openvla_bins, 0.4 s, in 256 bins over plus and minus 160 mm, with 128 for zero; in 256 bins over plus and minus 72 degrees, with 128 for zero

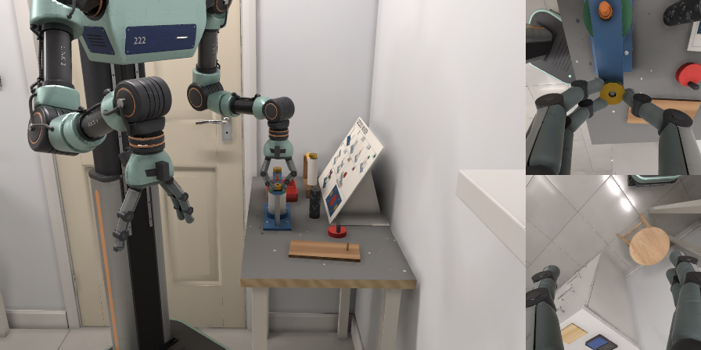R -196 95 854, 0 94 34, 64 -26 73, 126, tips 0 -75 146, 12 74 147, -12 74 147. L 47 30 1452, 0 94 33, 99 5 -13, 17, tips 0 19 144, 12 -18 146, -12 -13 145. Base. Camera 672, 0 -94 -34

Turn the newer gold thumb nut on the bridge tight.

128 128 128 128 128 128 255 128 128 128 128 128 128 128 128 128 128 128 127 128 139 132 5 128 128 128 128 128 128 128 127 129 128 128 128
